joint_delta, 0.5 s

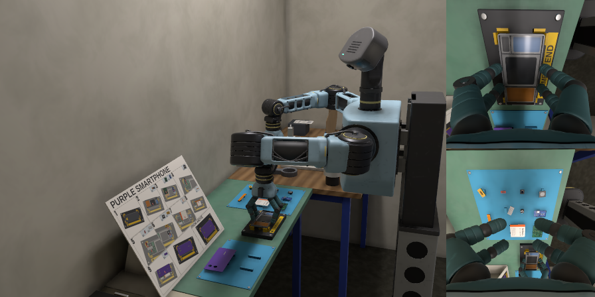R joints 98 62 -97 116 -86 88 54, 429 -240 952, 0 0 -100, -100 1 0, 35, tips 19 -26 110, 19 25 110, -19 25 110, -19 -26 110. L joints 95 21 -113 108 -92 69 -94, 382 32 839, 0 1 -100, -100 1 0, 54, tips 19 35 131, 19 -35 131, -19 -35 131, -19 35 131. Torso joints 673. Base. Camera -43 1345 1512, 38 -88 -29, -92 -39 -4

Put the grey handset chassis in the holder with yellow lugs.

R502500501500502502500499t500500500i500500500m500500500r500500500 L504488485493500490504502t500502500i500498500m500498500r500502500 T498 B500500500
